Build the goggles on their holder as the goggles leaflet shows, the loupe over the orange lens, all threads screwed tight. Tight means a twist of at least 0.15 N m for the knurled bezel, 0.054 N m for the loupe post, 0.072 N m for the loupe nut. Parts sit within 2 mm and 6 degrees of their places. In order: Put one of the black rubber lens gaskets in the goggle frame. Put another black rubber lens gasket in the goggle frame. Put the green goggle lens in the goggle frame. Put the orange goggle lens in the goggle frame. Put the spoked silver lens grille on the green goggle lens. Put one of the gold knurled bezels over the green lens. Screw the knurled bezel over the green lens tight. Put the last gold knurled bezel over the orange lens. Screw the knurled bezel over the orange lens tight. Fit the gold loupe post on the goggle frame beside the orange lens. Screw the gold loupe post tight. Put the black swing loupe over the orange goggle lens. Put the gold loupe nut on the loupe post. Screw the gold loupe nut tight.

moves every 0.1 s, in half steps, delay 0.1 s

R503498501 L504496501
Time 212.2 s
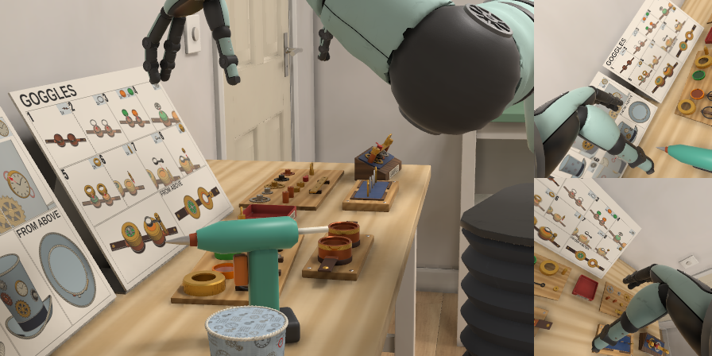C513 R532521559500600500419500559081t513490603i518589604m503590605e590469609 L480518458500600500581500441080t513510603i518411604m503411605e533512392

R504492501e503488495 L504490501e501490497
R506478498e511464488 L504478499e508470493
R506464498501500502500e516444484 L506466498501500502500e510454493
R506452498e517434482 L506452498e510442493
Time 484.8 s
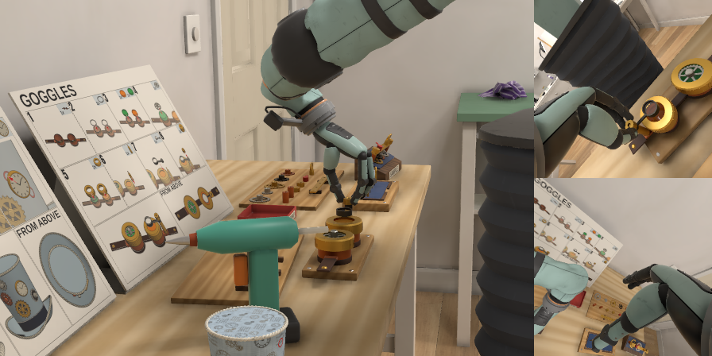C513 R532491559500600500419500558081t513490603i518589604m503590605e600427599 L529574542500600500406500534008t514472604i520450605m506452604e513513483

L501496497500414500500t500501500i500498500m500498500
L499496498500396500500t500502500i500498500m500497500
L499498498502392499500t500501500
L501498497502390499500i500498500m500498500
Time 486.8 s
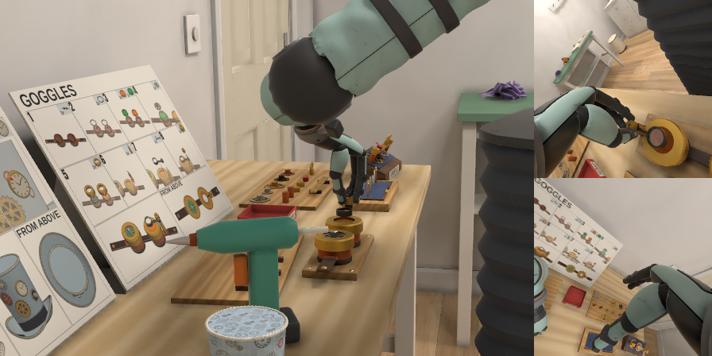C513 R532491559500600500419500558081t513490603i518589604m503590605e600427599 L528573542500600500421500438005t513471604i521451606m505454604e511520456

L505498503500592500500t501483493i497512495m500506497
L504498501500556500500t501481492i496513494
L502496499500520500500i497514494
Li497515494m500501500
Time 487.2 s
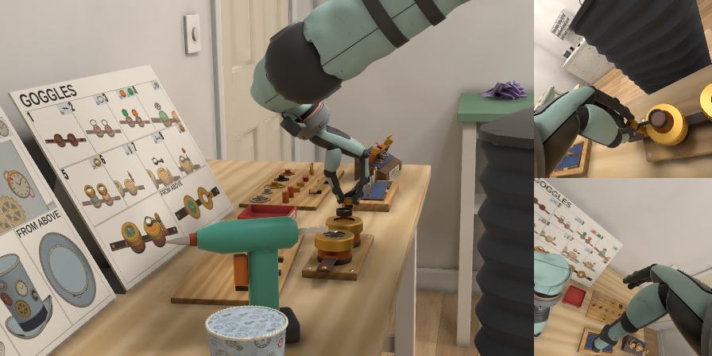C513 R532491559500600500419500558081t513490603i518589604m503590605e600427599 L529574542501600500401501487002t512470604i521450606m505459602e511516471

hold
hold
hold
Lt503492498i497508498
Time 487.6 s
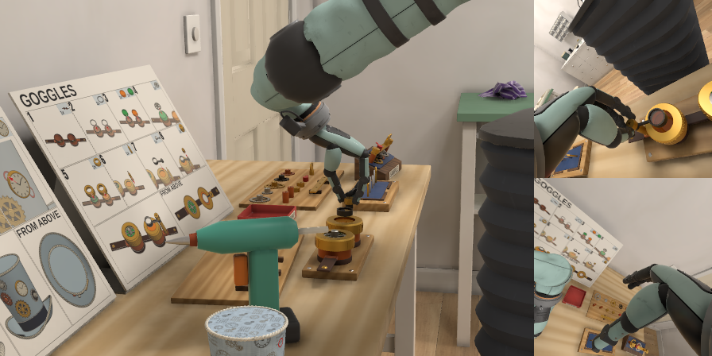C513 R532491559500600500419500558081t513490603i518589604m503590605e600427599 L529573542501600500401501487001t511468603i523450606m505459603e511516471

L504496499501496502500t500501500i499500500m500499500
L503496497501460502500t500501500i500499500
L501498496500422500500t500501499i500498499m500498500
L501498496500404500500t501501499i500498499m500497500
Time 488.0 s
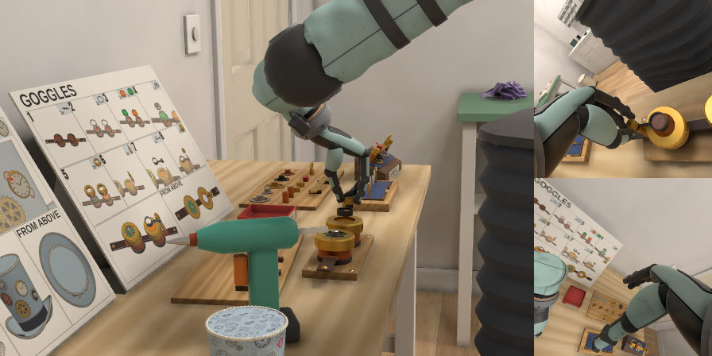C513 R532491559500600500419500558081t513490603i518589604m503590605e600427599 L529573542500600500406500466004t510471604i523449606m505458603e510517468

L503496495500408500500t501502500i500497500m500497500
L503494497502442499500t502506501i499495500m500490501
Lt502507501i498497500m500489502
L503498501502496499500t502505501m500489502
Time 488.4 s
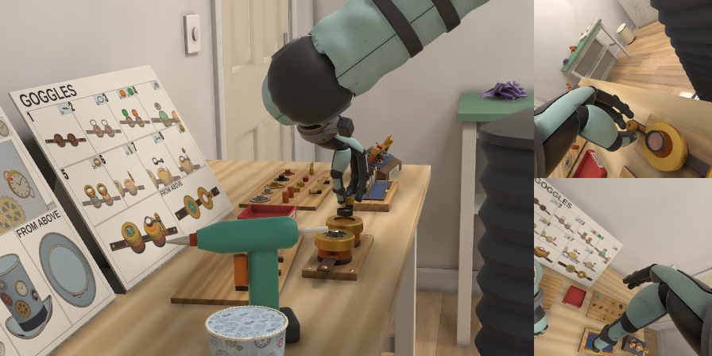C513 R532491559500600500419500558081t513490603i518589604m503590605e600427599 L529573541500600500436500423014t511475604i522445606m505450604e511520454

Lt501497501i498505500m500499502
Lt501494501i499506500m500503501
Lt500494500i499507500m500505500
Lt500494500i500507500m500506500
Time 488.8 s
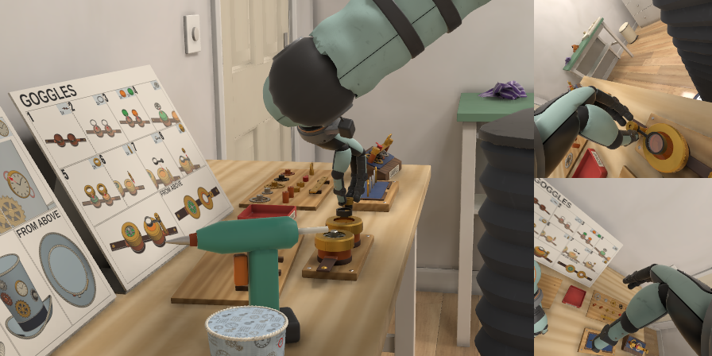C513 R532491559500600500419500558081t513490603i518589604m503590605e600427599 L529573542500600500437501423012t513474605i520450606m505447606e511520453

Lt500499499m500506499
Li500501499m500506499
Lm500506500
Lt501497500i499505499m501500500
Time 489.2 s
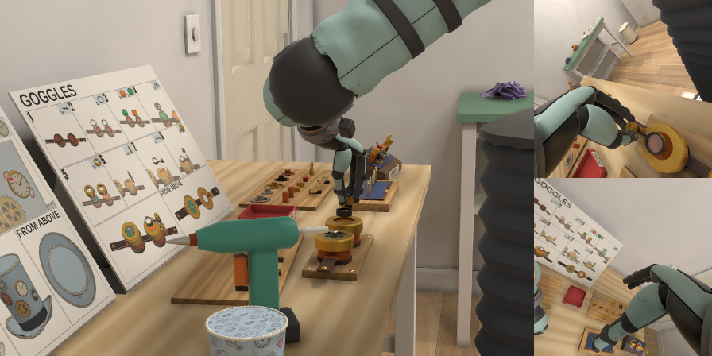C513 R532491559500600500419500558081t513490603i518589604m503590605e600427599 L529573542500600501437501423009t512474605i521451606m505453605e511520453

Lt501489497i499509498m500502498
Lt502483495i498511497m500504497
L501498497500506500500m499505497
L502498499498542501500t502484495i497510496e498496532
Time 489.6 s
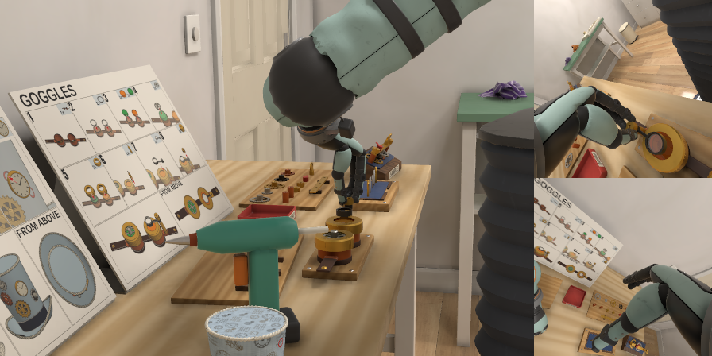C513 R532491559500600500419500558081t513490603i518589604m503590605e600427599 L529573542500600501436501423006t512472604i521453606m505454605e511520453

L502498499498578501500i497511496m500506497
L503498501500594500500t502484494
L503498501500592500500t501483494i496513495m500506497
L502498499500556500500t500481492i495514494m500506497
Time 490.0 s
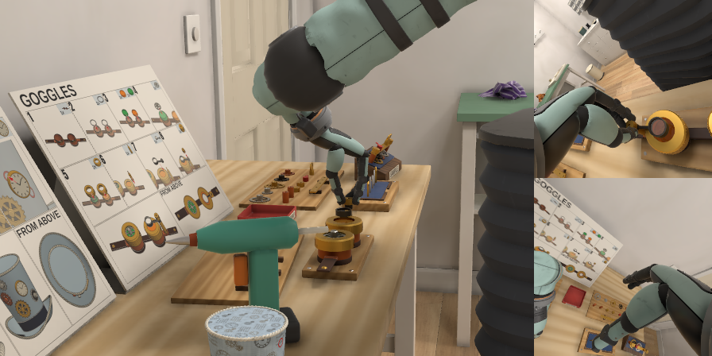C513 R532491559500600500419500558081t513490603i518589604m503590605e600427599 L529574542500600500404501470005t514471604i522452607m505455604e510518464

L503496497501518502500t501480492i495515493
L503496497i496516493
Li496517493
L501498497498500501500t500485495i496512496m500503499
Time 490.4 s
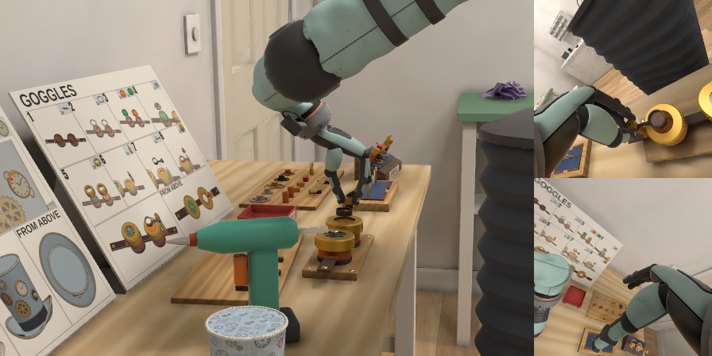C513 R532491559500600500419500558081t513490603i518589604m503590605e600427599 L529573542500600501401500487004t514471604i523452606m505456603e510516471

L501496497498502501500t500495498i497503499m500501499
L501496497500496500500t500501500i498499500m500499500
L501498497500458500500t500501500i499498500
L501498497500420500500t500502500i499498500m500498500
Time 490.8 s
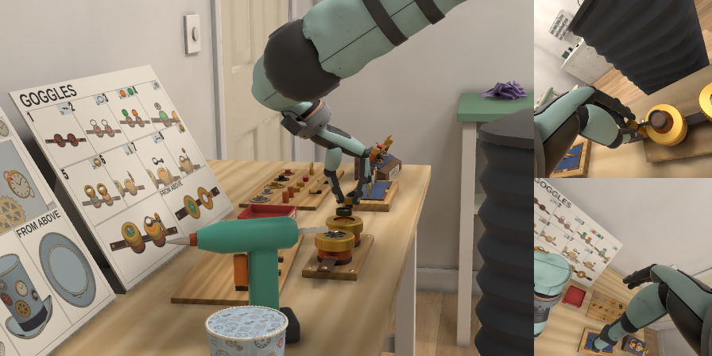C513 R532491559500600500419500558081t513490603i518589604m503590605e600427599 L529573542500600500402500481007t514473604i522450607m505455604e510516471

L501496496500404500500t500502500i499498500m500498500
L501496496502406499500t500505500i499494499m500493500
L504496499502442499500t500504500m500492501
L504496501502480499500t500501500i499497499m500492501
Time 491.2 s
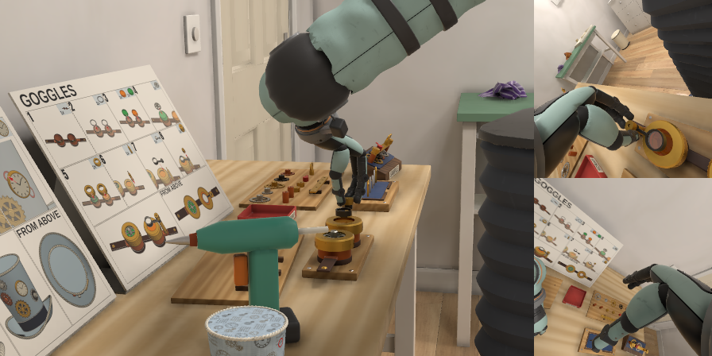C513 R532491559500600500419500558081t513490603i518589604m503590605e600427599 L529573541500600500434500425015t513476605i521446606m505450604e511519455

Lm500496501
Lt500496500i499505500m500502501
Lt500494500i500506500m500504500
Li500506500m500505500
